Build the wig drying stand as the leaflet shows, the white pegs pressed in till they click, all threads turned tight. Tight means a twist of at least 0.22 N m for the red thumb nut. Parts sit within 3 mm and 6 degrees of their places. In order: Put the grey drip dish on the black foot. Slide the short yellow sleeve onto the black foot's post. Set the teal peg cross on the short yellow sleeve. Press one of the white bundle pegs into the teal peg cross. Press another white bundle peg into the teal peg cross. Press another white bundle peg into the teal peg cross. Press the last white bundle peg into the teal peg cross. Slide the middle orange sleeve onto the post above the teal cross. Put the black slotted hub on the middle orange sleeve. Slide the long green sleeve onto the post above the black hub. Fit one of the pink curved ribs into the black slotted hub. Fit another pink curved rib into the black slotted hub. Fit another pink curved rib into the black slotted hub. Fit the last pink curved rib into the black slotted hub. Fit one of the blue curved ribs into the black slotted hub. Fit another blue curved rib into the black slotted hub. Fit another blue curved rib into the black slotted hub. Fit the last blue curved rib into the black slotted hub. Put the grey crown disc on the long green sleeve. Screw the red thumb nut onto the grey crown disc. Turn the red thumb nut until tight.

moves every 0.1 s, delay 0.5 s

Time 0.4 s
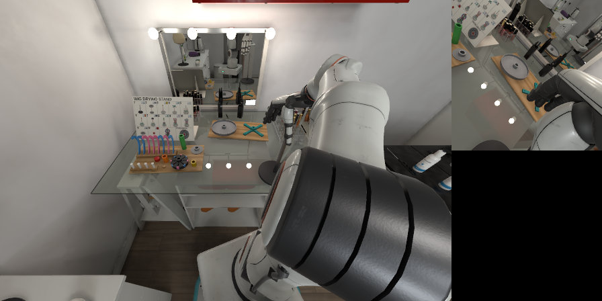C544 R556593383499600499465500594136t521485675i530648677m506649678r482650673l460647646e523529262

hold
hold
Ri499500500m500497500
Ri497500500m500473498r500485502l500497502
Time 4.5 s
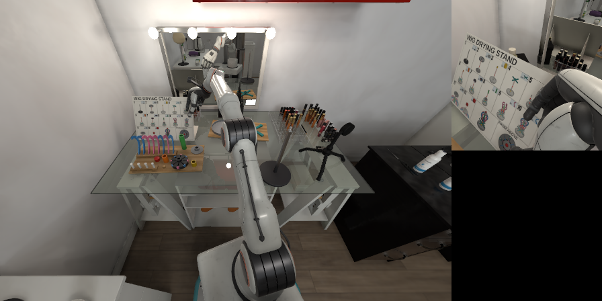C544 R441617461454587481464501593031t521530676i521603678m509562606r486557594l470555584e510571343

hold
R501498499
hold
R501498499
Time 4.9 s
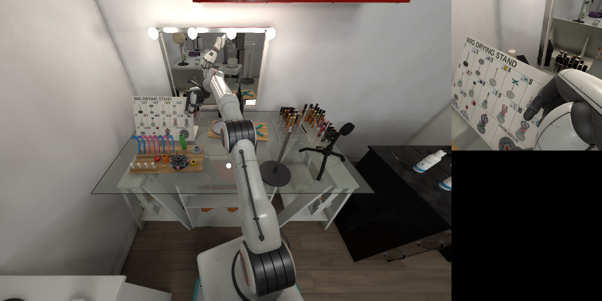C544 R441617462453587482465500594031t521530676i521603678m509562606r486557594l470555584e511570343

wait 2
B501500499
B504503490
B509507474
B515511458
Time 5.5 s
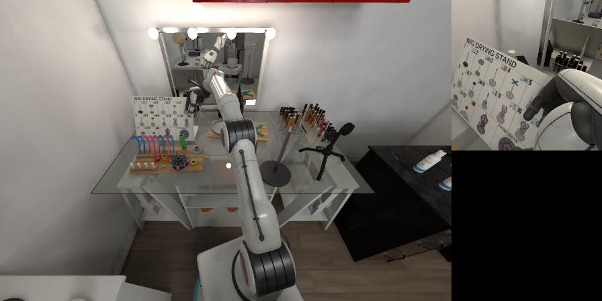C544 R441617462453587482465500594031t521530676i521603678m509562606r486557594l470555584e511570343

B519514446
B523516437
B524517434
B523516436
B520514443
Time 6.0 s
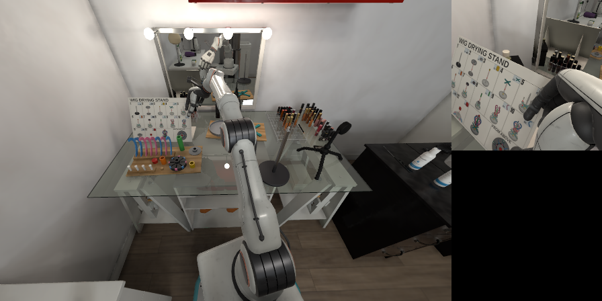C544 R441617462453587483465500594031t521530676i521603678m509562606r486557594l470555584e511570344

B517512453
B511508469
B505504485
hold
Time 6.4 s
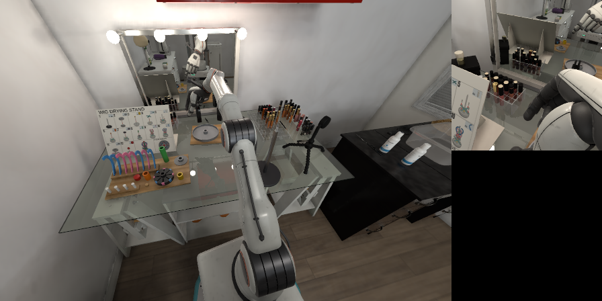C544 R441617462453587482465500594031t521530676i521603678m509562606r486557594l470555584e512570344

hold
hold
hold
hold
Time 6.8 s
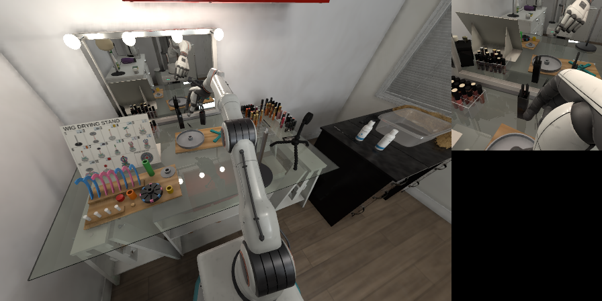C544 R441617462453586482465500594031t521530676i521603678m509562606r486557594l470555584e511570342

hold
R501505499
R501512499
R500524499
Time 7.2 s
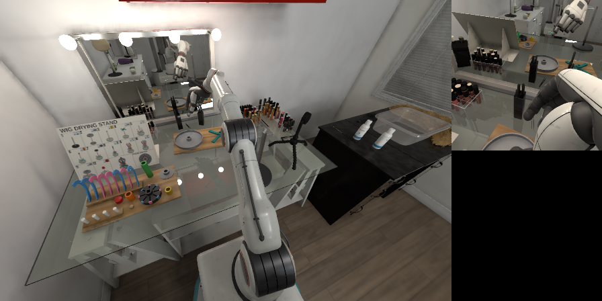C544 R441617462453586482465500594031t521530676i521603678m509562606r486557594l470555584e511570343

R500532499
R500538499
R501535499
R501526499
